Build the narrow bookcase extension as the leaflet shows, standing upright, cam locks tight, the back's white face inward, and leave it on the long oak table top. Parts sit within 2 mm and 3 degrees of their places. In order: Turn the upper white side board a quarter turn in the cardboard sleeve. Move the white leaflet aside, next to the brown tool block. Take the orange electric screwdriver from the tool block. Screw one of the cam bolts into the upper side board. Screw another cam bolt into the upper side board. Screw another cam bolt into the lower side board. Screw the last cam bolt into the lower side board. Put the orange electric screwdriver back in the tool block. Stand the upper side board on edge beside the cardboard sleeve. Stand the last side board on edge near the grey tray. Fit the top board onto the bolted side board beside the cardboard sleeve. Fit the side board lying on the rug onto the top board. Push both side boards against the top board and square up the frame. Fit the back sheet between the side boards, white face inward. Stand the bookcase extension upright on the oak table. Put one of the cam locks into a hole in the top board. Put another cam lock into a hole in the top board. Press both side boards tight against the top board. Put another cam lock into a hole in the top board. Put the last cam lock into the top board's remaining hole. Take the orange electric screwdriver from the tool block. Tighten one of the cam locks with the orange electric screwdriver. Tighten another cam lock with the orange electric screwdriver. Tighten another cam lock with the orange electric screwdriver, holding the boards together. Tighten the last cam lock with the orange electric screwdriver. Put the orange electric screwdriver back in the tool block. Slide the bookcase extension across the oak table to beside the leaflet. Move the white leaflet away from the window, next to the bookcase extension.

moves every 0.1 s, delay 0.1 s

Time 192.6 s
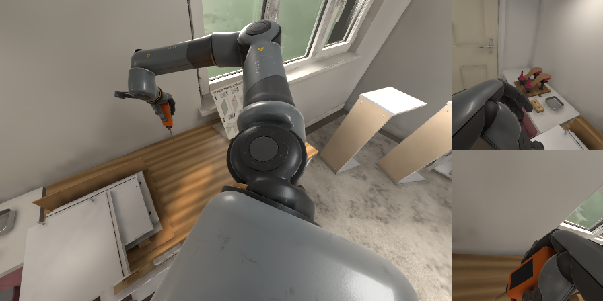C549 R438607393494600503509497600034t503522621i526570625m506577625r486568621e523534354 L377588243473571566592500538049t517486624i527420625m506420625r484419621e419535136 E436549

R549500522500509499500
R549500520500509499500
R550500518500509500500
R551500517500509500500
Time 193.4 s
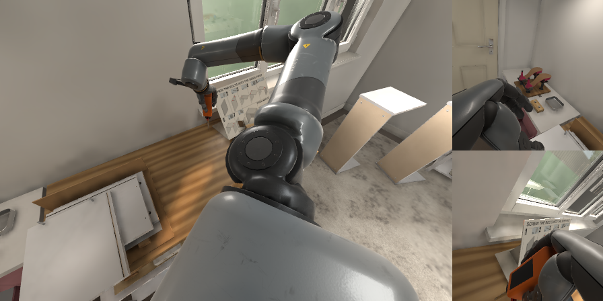C549 R482607410496600505535497594034t503522621i526570625m506577625r486568621e549529345 L377588243473571566592500538049t517486624i527420625m506420625r484419621e419535136 E436549

R553499510500509500500e526497482
R554499507500509500500
R555500504500508499500
R554499502500508499500
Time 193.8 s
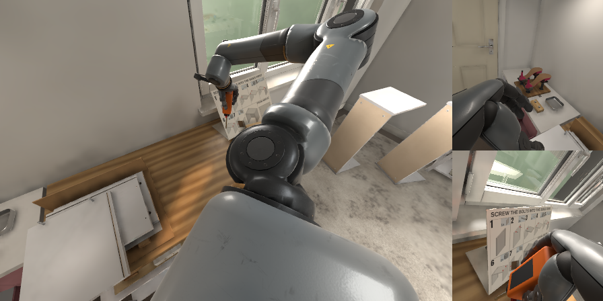C549 R506607415497600505548497588034t503522621i526570625m506577625r486568621e559527337 L377588243473571565592500538049t517486624i527420625m506420625r484419621e419535136 E436549

R554499499500509500500
R554500497501509500500e521497476
R554500496500508500500e519498476
R553500497500508500500e516498478
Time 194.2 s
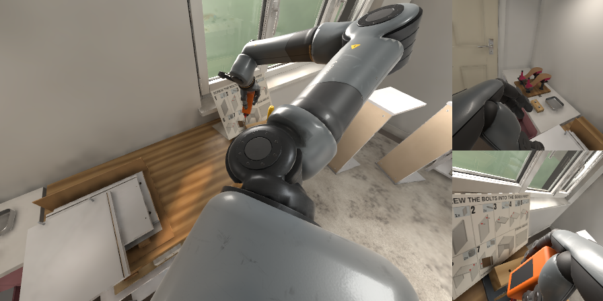C549 R530607415498600506559497581034t503522621i526570625m506577625r486568621e568525328 L377588243473571565592500538049t517486624i527420625m506420625r484419621e419535136 E436549

R554502498500509499500e513498481
R551508498500509499500e506494487
R543522501500507500500e497493499
R532535504500505500500e492498510
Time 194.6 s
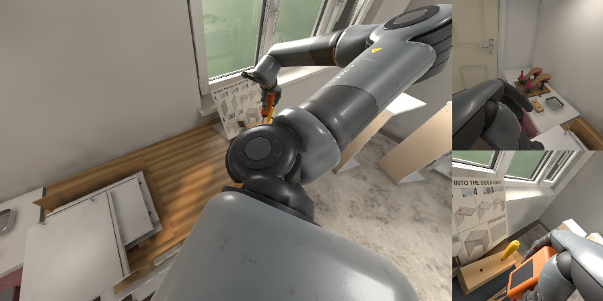C549 R553608414499600506568497573034t503522621i526570625m506577625r486568621e573524321 L377588243473571566592500538049t517486624i527420625m506420625r484419621e418535136 E436549

R520539505500504500500e491505516
R511537505500503500500e490508518
R504529503e491506515
R500519500e494505510
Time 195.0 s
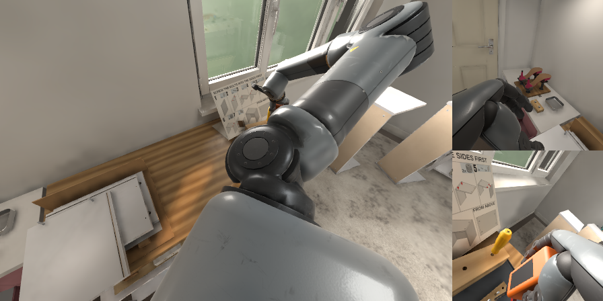C549 R564624416498600506573497569034t503523621i526570625m506577625r486568621e568525327 L377588243473571565592500538049t517486624i527420625m506420625r484419621e418535135 E436549

R499509498
hold
hold
hold
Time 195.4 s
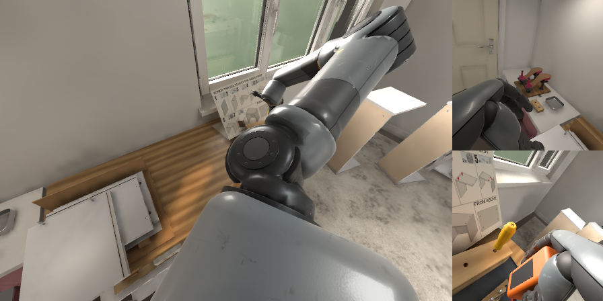C549 R564629416499600506573497568034t503523621i526570625m506577625r486568621e567527330 L377588243473571565592500538049t517486624i527420625m506420625r484419621e419535136 E436549

R500502502
R500504504
R499505503
R499505501
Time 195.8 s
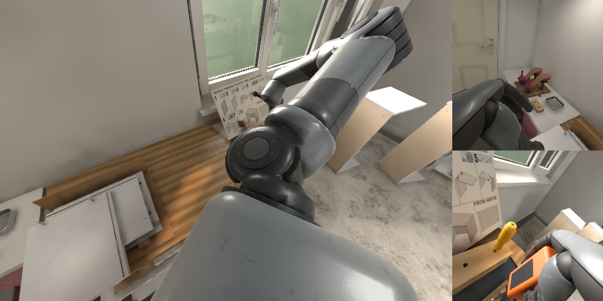C549 R564630417499600506573497568034t503523621i526570625m506577625r486568621e566527331 L377588243473571565592500538049t517486624i527420625m506420625r484419621e418535136 E436549

hold
hold
hold
R500501499
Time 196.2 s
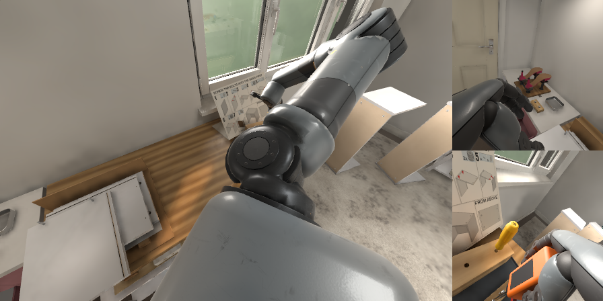C549 R564631417499600506573497568034t503523621i526570625m506577625r486568621e565527332 L377588243473571565592500538049t517486624i527420625m506420625r484419621e419535136 E436549

hold
hold
R500499500
R500493500
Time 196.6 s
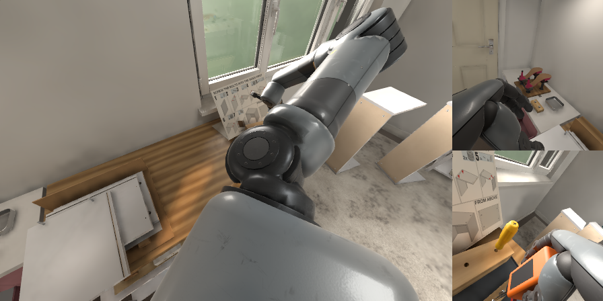C549 R564631417499600506573497568034t503523621i526570625m506577625r486568621e565527333 L377588243473571565592500538049t517486624i527420625m506420625r484419621e419535136 E436549

R500485500
R500478499
R500475499
R501478499
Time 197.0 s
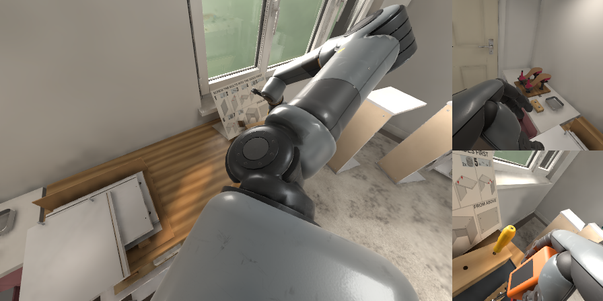C549 R564626417499600506573497568034t503523621i526570625m506577625r486568621e567526329 L377588243473571565592500538049t517486624i527420625m506420625r484419621e418535135 E436549

R501484500
R500492501
hold
hold
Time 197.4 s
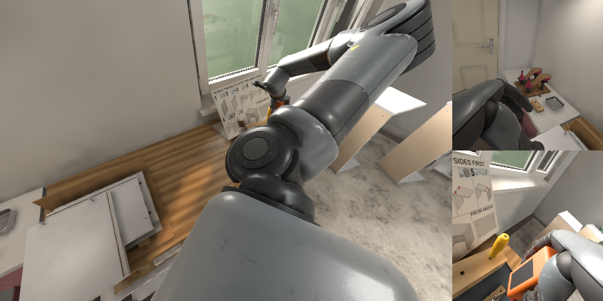C549 R564619417499600506573497568034t503523621i526570625m506577625r486568621e569524326 L377588243473571565592500538049t517486624i527420625m506420625r484419621e418535136 E436549

hold
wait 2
R499500499
hold
hold
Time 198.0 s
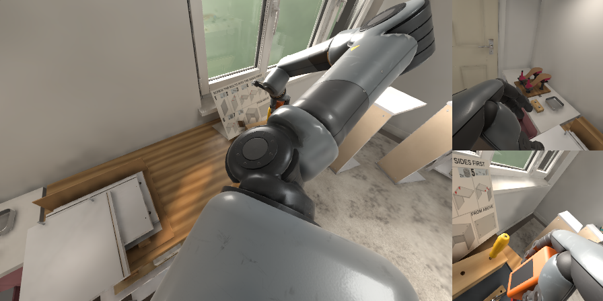C549 R564619417499600506573497568034t503523621i526570625m506577625r486568621e569524326 L377588243473571565592500538049t517486624i527420625m506420625r484419621e418535136 E436549

Rt510532491r501499500
hold
hold
R496491498500499500500e506501493
R492482496500498500500
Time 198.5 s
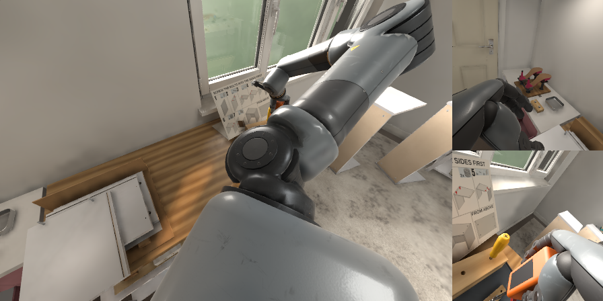C549 R564619417499600506573497568034t503522621i526570625m506577625r486568621e569524326 L377588243473571565592500538049t517486624i527420625m506420625r484419621e418535136 E436549

R488473493500498500500
R483467491500497500500
R471467492500494500500
R461474494500493500500e502497495
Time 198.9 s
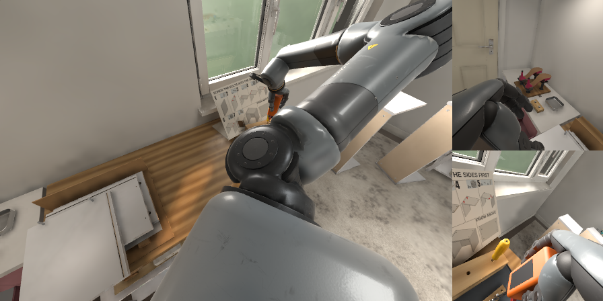C549 R558608415498600506571497571034t503522621i526570625m506576625r486568621e572522320 L377588243473571565592500538049t517486624i527420625m506420625r484419621e418535136 E436549

R453485497500492500500e497501505
R449495500500492500500e492502513
R448500500500492500500e489503517
R447500499500491500500e488505519
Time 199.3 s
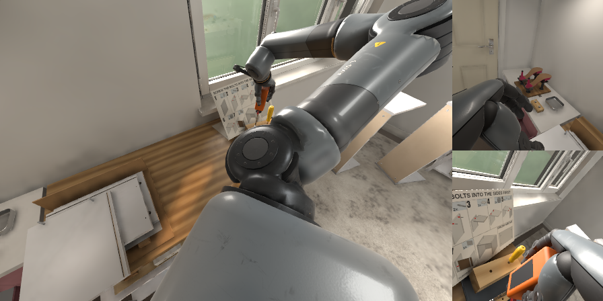C549 R539601413498600506562497578034t503522621i526569625m506576625r486568621e571522322 L377588243473571565592500538049t517486624i527420625m506420625r484419621e418535136 E436549

R447499497500491500500
R447499494500491500500
R448500491500492500500
R449501490500492500500
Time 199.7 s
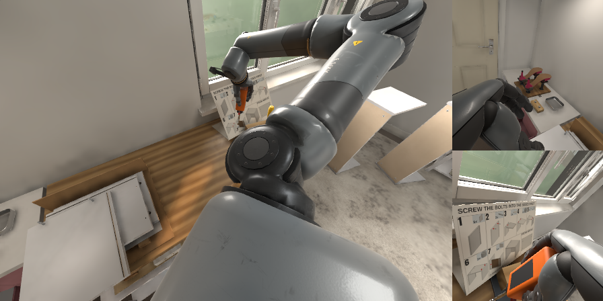C549 R516601412497600505551497586034t503522621i526569625m506576625r486568621e565523330 L377588243473571565592500538049t517486624i527420625m506420625r484419621e418535136 E436549

R449501487500491500500
R449500485500491501500
R450499483500491501500
R451499482500490500500
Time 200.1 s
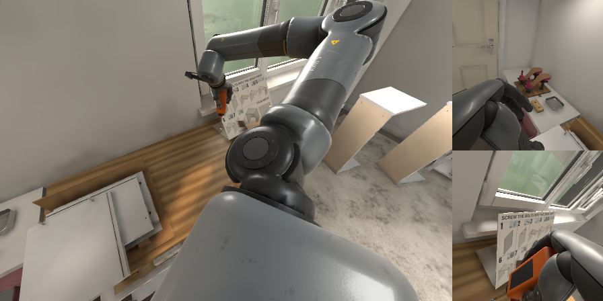C549 R493601407496600505540497592034t503522621i526569625m506576625r486568621e557525338 L377588243473571565592500538049t517486624i527420625m506420625r484419621e419535135 E436549

R452500480501490500500
R453500479501491500500
R454499478500491500500
R454499476500491500500
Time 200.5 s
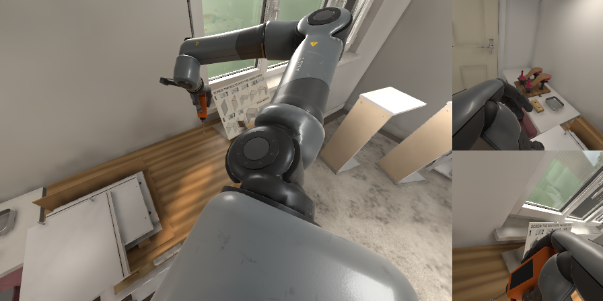C549 R472602399496600505526496596034t503522621i526569625m506576625r486568621e548528345 L377588243473571565592500538049t517486624i527420625m506420625r484419621e419535136 E436549

R455499474500491500500
R456500472500490500500
R457500471500490501500e473504509
R458499470500490501500e471502507
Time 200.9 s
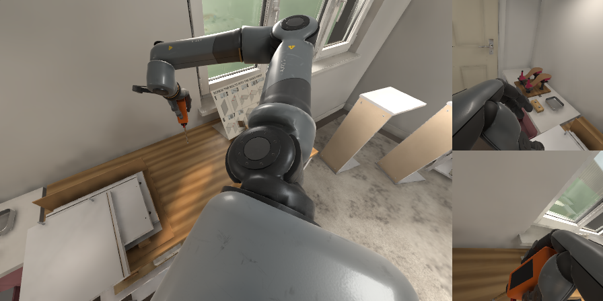C549 R452602388495600504512497599034t503522621i526569625m506576625r486568621e537532351 L377588243473571565592500538049t517486624i527420625m506420625r484419621e419535136 E436549

R459499469500491500500
R461500467500491500500
R462499465500490500500
R464499464500490500500
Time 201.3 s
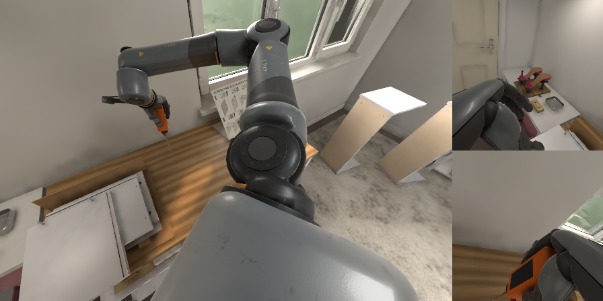C549 R433601375494600503498497600034t503522621i526569625m506576625r486568621e523533354 L377588243473571565592500538049t517486624i527420625m506420625r484419621e419535136 E436549

R465499462500490500500
R467500460500490500500
R469500458500490501500
R470501458500490501500
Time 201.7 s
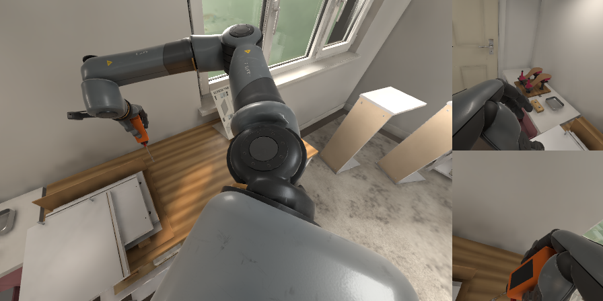C549 R417601358494600502483497598034t503522621i526569625m506576625r486568621e509536354 L377588243473571565592500538049t517486624i527420625m506420625r484419621e419535136 E436549

R470505460500490500500
R470511465500491500500
R475519475500493500500
R482526487500496500500
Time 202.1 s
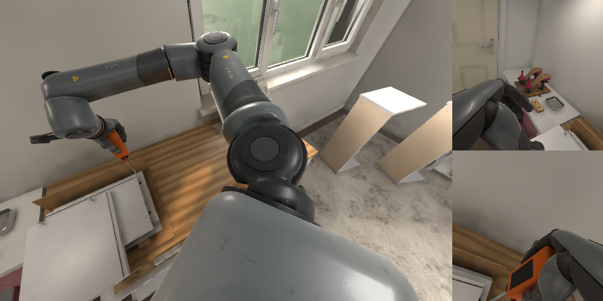C549 R404604341494600501469497595034t503522621i526569625m506576625r486568621e495539352 L377588243473571565592500538049t517486624i527420625m506420625r484419621e419535136 E436549

R492524495500498501500m500486495
R498518499
R501509500
R501502500
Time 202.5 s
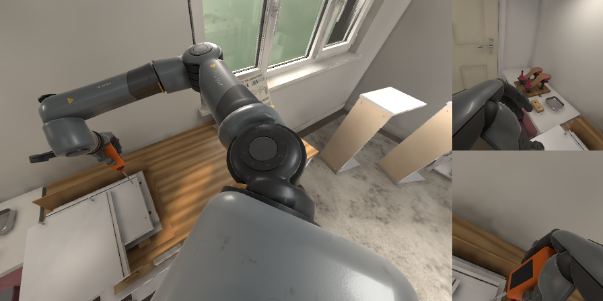C549 R399614338494600501465497593034t503522621i526569625m506576625r486568621e489544350 L377588243473571565592500538049t517486624i527420625m506420625r484419621e419535136 E436549

R501499500500500500500
hold
hold
hold
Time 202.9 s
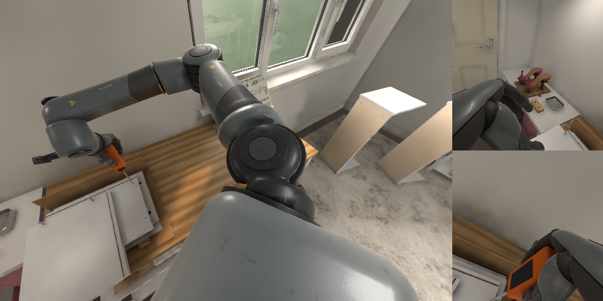C549 R399614338494600501465497593034t503522621i526569625m506576625r486568621e489544351 L377588243473571566592500538049t517486624i527420625m506420625r484419621e419535136 E436549

hold
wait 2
R502503500
R503506500
R503508499
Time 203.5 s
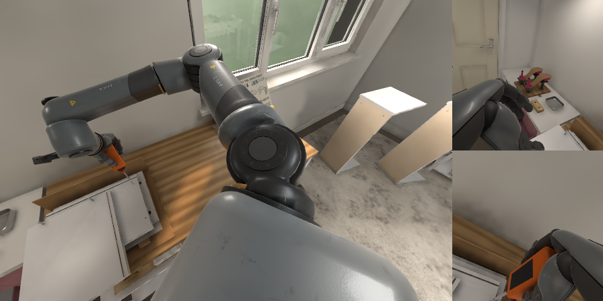C549 R399615338493600501465497593034t503522621i526569625m506576625r486568621e489544351 L377588243473571565592500538049t517486624i527420625m506420625r484419621e419535136 E436549

R502507499
R501506499
R501505499
hold
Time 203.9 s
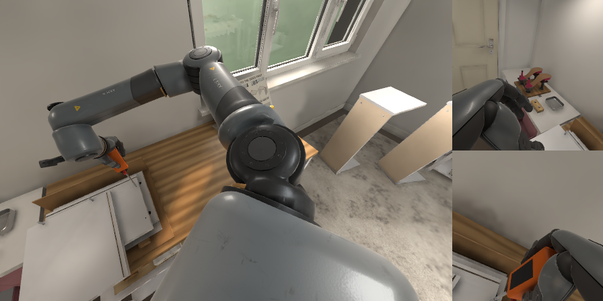C549 R400618338493600501465497593034t503522621i526569625m506576625r486568621e489545351 L377588243473571565592500538049t517486624i527420625m506420625r484419621e419535136 E436549

hold
hold
R499501500
R499502500
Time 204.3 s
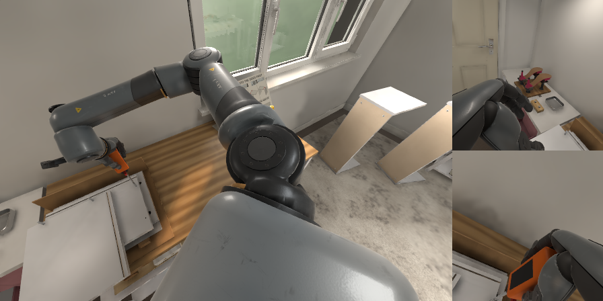C549 R400619338494600501465497593034t503522621i526569625m506576625r486568621e489546351 L377588243473571565592500538049t517486624i527420625m506420625r484419621e419535136 E436549

hold
R500501500
hold
hold
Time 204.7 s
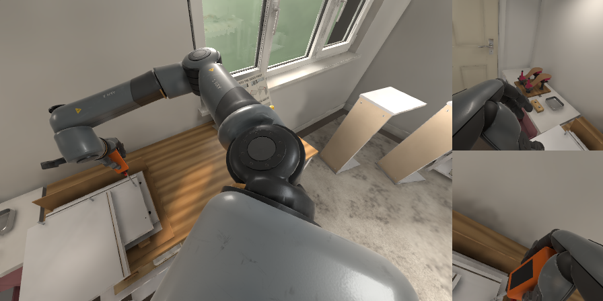C549 R400619338494600501465497593034t503522621i526569625m506576624r486568621e489546351 L377588243473571566592500538049t517486624i527420625m506420625r484419621e419535136 E436549

hold
R500502500
R500503500
hold
hold
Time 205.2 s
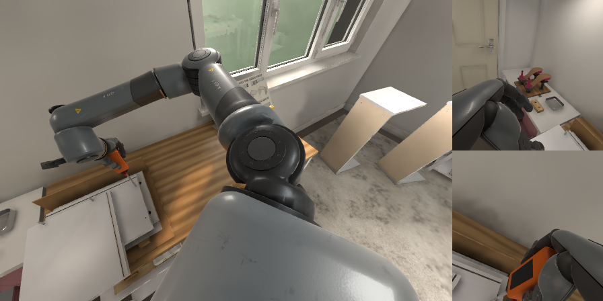C549 R400619338493600501465496593034t503522621i526569624m506576624r486568621e488546351 L377588243473571566592500538049t517486624i527420625m506420625r484419621e419535136 E436549

R500504500
hold
hold
hold
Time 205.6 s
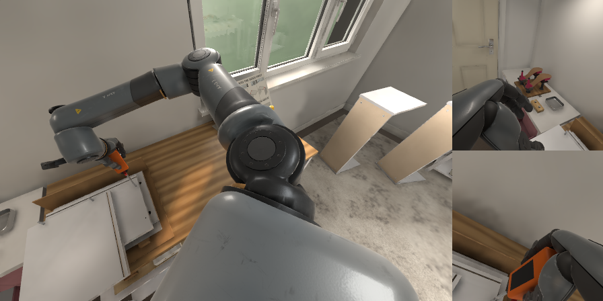C549 R399619338493600501464496593034t502522621i525569624m506576624r486568621e488546351 L377588243473571566592500538049t517486624i527420625m506420625r484419621e418535136 E436549

hold
hold
hold
hold
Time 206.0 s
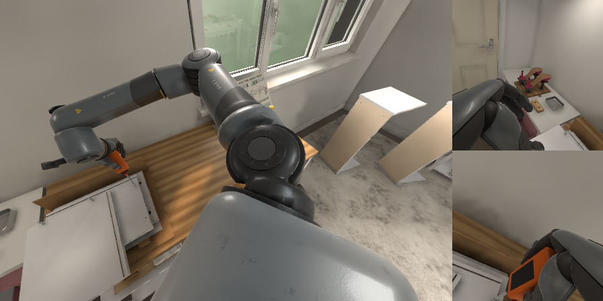C549 R399619338493600501464496593034t502522621i525569624m506576624r486568621e488546351 L377588243473571566592500538049t517486624i527420625m506420625r484419621e418535136 E436549

hold
hold
hold
hold
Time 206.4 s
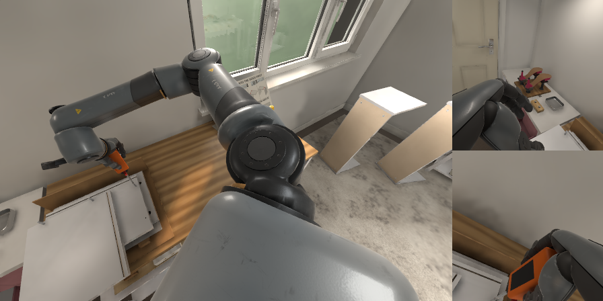C549 R399619338493600501464496593034t502522621i525569624m506576624r486568621e488546351 L377588243473571566592500538049t517486624i527420625m506420625r484419621e418535136 E436549

hold
hold
hold
hold
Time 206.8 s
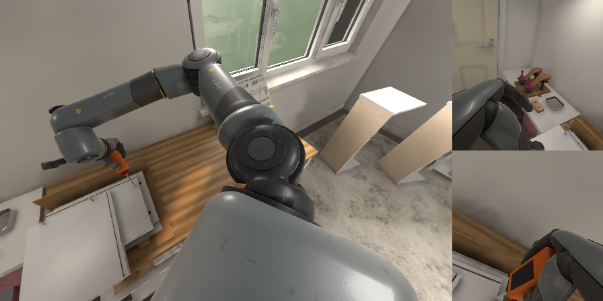C549 R399619338493600501464496593034t501522621i525568624m506576624r486568621e488546351 L377588243473571566592500538049t517486624i527420625m506420625r484419621e419535136 E436549

Rt513533491i499482494
R501505501
R500508501
R500510500
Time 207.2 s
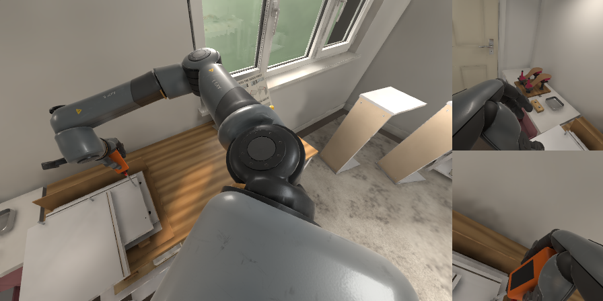C549 R399619338493600501464496593034t502522621i525569624m506576624r486568621e488546351 L377588243473571566592500538049t517486624i527420625m506420625r484419621e418535136 E436549

R501512500
R501513501
R500513501
R500514501
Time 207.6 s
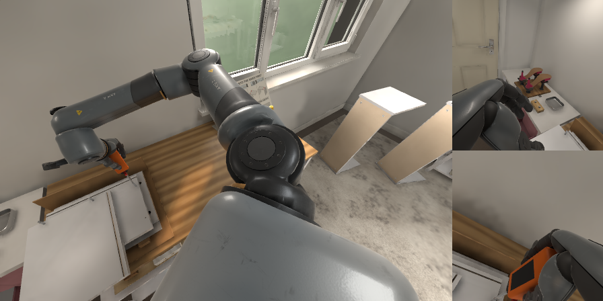C549 R399620338493600502464496593034t502522621i525568624m506576624r486568621e488547351 L377588243473571566592500538049t517486624i527420625m506420625r484419621e418535136 E436549

Rt517534490m500487497
R501514501
R501514501
R501514501
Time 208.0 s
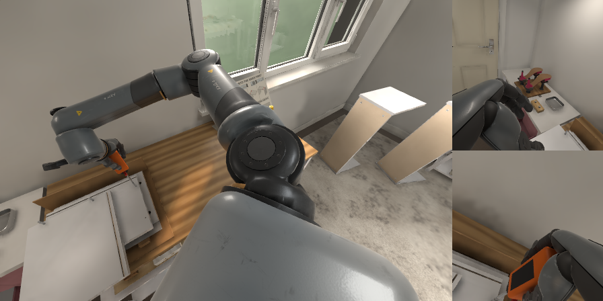C549 R399620338493600502464496593034t503522621i526569624m506576624r486568621e487547351 L377588243473571566592500538049t517486624i527420625m506420625r484419621e418535136 E436549

R500514501
R500514501
R500514501
R501514501
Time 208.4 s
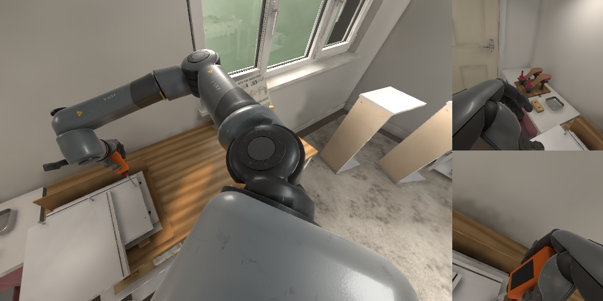C549 R399620338493600502464496593034t503522621i526569624m506576624r486568621e487547351 L377588243473571566592500538049t517486624i527420625m506420625r484419621e418535136 E436549

R501515502
hold
hold
hold
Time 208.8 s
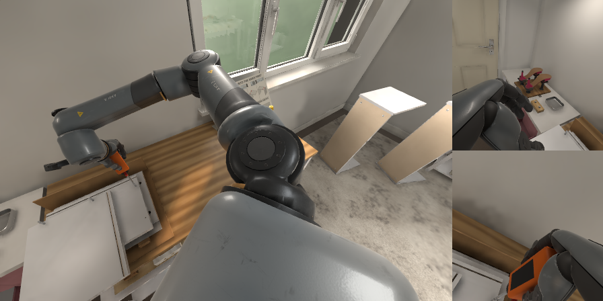C549 R399621338493600502464496593034t503522621i526569624m506576624r486568621e487547351 L377588243473570566592500538049t517486624i527420625m506420625r484419621e418535136 E436549

R500515501
hold
hold
hold
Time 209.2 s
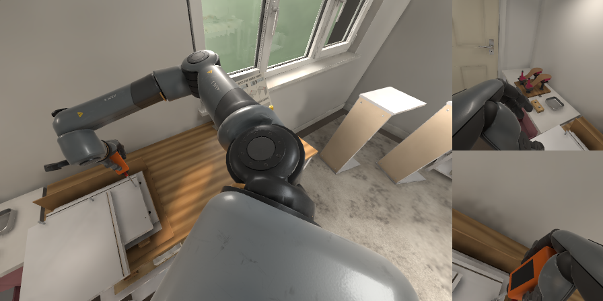C549 R399621338493600502464496593034t503522621i526569624m506576624r486568621e487547351 L377588243473570566592500538049t517486624i527420625m506420625r484419621e418535136 E436549

R501515501
hold
R501515501
hold
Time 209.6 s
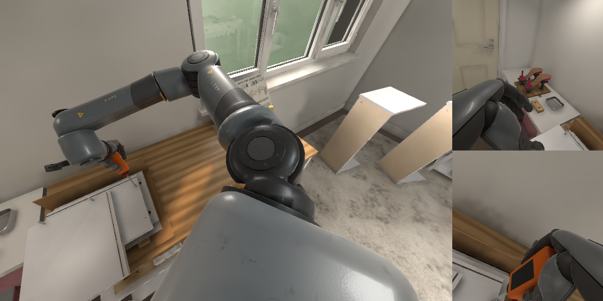C549 R399621338493600502463496593034t502522621i526569624m506576624r486568621e487547351 L377588243473570566592500538049t517486624i527420625m506420625r484419621e418535136 E436549

R501515502
hold
hold
R502508501
